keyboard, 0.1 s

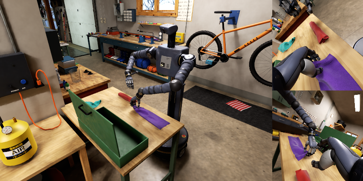R -54 758 1520, 23 78 -58, -3 -59 -81, 46, tips 15 17 124, 21 77 125, 4 78 125, -13 78 122, -27 80 110. L -15 881 1353, 5 100 -6, 67 -8 -73, 26, tips 15 -26 125, 21 -68 126, 4 -68 126, -13 -68 122, -28 -70 109. Base. Camera 926, -1 46 89, 100 2 0

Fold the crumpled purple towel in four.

L> r12 w1 z6 index 0 1 0 little 0 1 0
